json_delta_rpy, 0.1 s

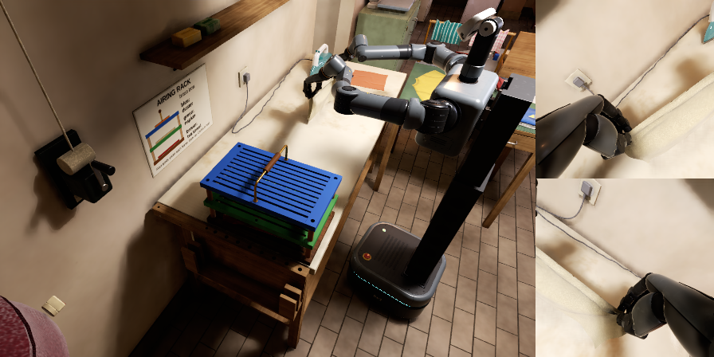R 701 -283 1014, 0 0 -100, 100 6 0, 0, tips 18 41 122, 24 56 124, 6 51 126, -13 47 121. L 689 -38 1013, -1 0 -100, -100 -6 1, 0, tips 18 -45 120, 24 -57 125, 6 -54 124, -13 -50 121. Base. Camera -61 1322 1885, 44 -58 -69, -79 -61 0

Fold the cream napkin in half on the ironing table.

{"right": {"position": {"x": -4.0, "y": 0.2, "z": -4.0}}, "left": {"position": {"x": -4.6, "y": -0.7, "z": -5.1}, "rotation": {"roll": -0.1, "pitch": -0.7, "yaw": 0.0}}}
